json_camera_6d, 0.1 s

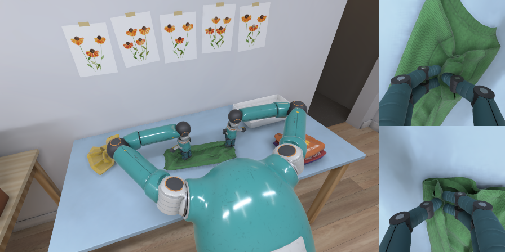R 229 100 1188, -1 64 77, 16 76 -63, 1, tips 0 -9 143, 12 9 144, -12 9 144. L -31 162 1117, -1 63 77, -58 -63 51, 0, tips 0 8 142, 12 -9 145, -12 -9 145. Base. Camera 843, -6 -80 -60
{"right": {"position": [0.229, 0.100, 1.188], "rotation": [0.986, -0.119, 0.115, 0.165, 0.763, -0.625], "gripper": 0.001, "thumb": [0.000, -0.009, 0.143], "index": [0.012, 0.009, 0.144], "middle": [-0.012, 0.009, 0.144]}, "left": {"position": [-0.031, 0.162, 1.117], "rotation": [-0.816, 0.443, -0.371, -0.578, -0.634, 0.514], "gripper": 0.000, "thumb": [0.000, 0.008, 0.142], "index": [0.012, -0.009, 0.145], "middle": [-0.012, -0.009, 0.145]}, "base": [0.000, 0.000, 0.000]}

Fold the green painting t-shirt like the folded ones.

{"right": {"position": [0.229, 0.100, 1.183], "rotation": [0.986, -0.124, 0.108, 0.165, 0.717, -0.677], "gripper": 0.028, "thumb": [0.000, -0.025, 0.146], "index": [0.012, 0.024, 0.146], "middle": [-0.012, 0.023, 0.146]}, "left": {"position": [-0.029, 0.163, 1.111], "rotation": [-0.816, 0.428, -0.388, -0.578, -0.590, 0.564], "gripper": 0.027, "thumb": [0.000, 0.025, 0.146], "index": [0.012, -0.022, 0.147], "middle": [-0.012, -0.023, 0.147]}, "base": [0.000, 0.000, 0.000]}
